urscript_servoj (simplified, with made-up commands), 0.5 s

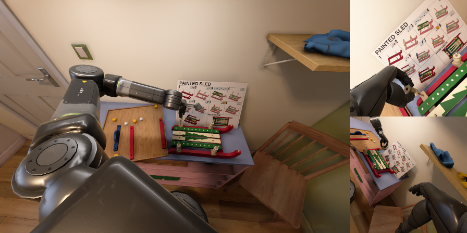R joints 73 59 -31 78 95 -102 -36, 471 -400 410, 0 0 -100, 57 82 0, 96, tips 15 -12 123, 21 106 124, 4 106 125, -13 107 122, -28 104 102. L joints 85 61 -103 121 39 -73 91, 450 269 161, 2 0 -100, -95 -31 -2, 13, tips 14 -33 124, 23 -59 125, 6 -62 125, -10 -43 56, -22 -42 51. Torso joints 370. Base. Head 34 49. Camera 58 43 659, 54 37 -75, 57 -82 0
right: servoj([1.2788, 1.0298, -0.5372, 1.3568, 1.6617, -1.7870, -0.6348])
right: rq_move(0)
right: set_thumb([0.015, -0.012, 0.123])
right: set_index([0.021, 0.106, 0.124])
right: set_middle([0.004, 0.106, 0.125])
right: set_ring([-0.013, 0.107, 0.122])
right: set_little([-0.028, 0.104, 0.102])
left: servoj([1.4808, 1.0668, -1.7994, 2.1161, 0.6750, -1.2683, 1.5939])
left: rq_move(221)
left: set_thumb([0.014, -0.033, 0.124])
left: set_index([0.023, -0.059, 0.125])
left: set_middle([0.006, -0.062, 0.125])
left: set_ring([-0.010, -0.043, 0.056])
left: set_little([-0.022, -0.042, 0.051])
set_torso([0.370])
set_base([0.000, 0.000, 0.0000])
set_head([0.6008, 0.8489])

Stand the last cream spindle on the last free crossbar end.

right: servoj([1.2798, 1.0297, -0.5371, 1.3569, 1.6618, -1.7878, -0.6343])
left: servoj([1.3633, 1.0138, -1.8692, 2.0292, 0.5202, -1.1794, 1.6951])
left: rq_move(254)
left: set_thumb([0.015, -0.044, 0.121])
left: set_index([0.023, -0.054, 0.124])
left: set_middle([0.006, -0.056, 0.123])
left: set_ring([-0.011, -0.043, 0.056])
left: set_little([-0.021, -0.042, 0.051])
set_base([0.000, 0.000, -0.0001])
set_head([0.5986, 0.8487])
